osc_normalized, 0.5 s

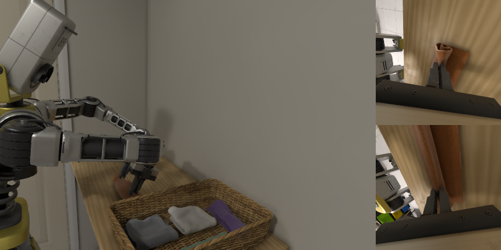R 401 -17 50, -45 4 -89, 89 -9 -45, 7. L 414 150 53, -45 4 -89, 89 -8 -45, 4. Base. Camera 53 -903 532, 55 81 -21, 83 -55 4

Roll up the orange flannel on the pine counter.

[0.122, -0.010, -0.084, 0.016, 0.137, 0.000, 0.92, 0.123, -0.012, -0.090, 0.019, 0.137, 0.003, 1.00, 0.000, 0.000, 0.000]
